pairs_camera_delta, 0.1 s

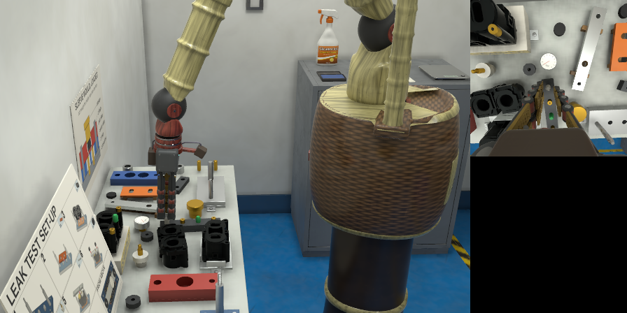R -173 133 1410, -7 91 41, -4 -41 91, 23. Camera 1611, 0 -91 -41

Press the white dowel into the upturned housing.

position x=+0 y=+8 z=+4 rotation rx=-0.1 ry=-0.1 rz=+0.2
